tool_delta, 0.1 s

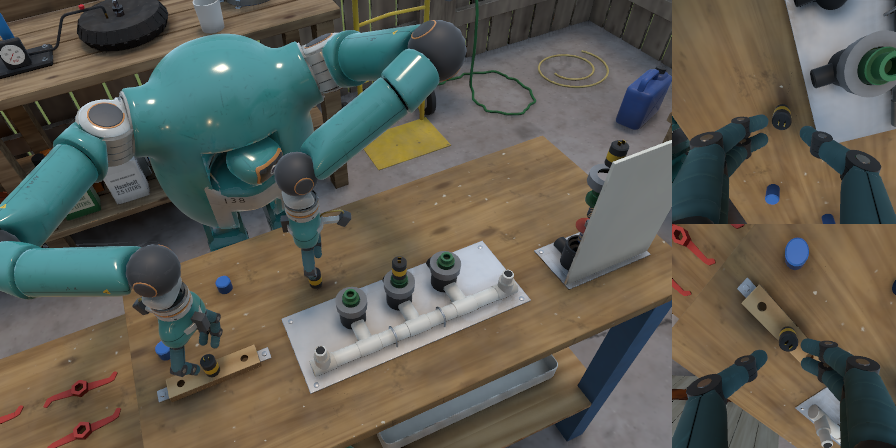R -301 783 437, 0 100 0, 29 0 96, 36, tips 0 -27 145, 12 26 146, -12 26 146. L -116 793 631, -1 100 1, 3 1 -100, 34, tips 0 26 145, 12 -25 146, -12 -25 147. Base. Camera 1725, -6 73 68, 100 9 0

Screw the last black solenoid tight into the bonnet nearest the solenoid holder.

R500500500500500500499t500500500i500500500m500500500 L501498512500500500493t500493498i500505499m500505499 B500500500
